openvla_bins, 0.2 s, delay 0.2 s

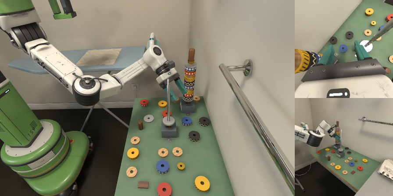R 149 -14 751, 54 84 -2, -74 47 -49, 64. Base. Camera 640, -9 -78 -62

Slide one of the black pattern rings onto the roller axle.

142 163 125 129 138 137 175 128 128 128
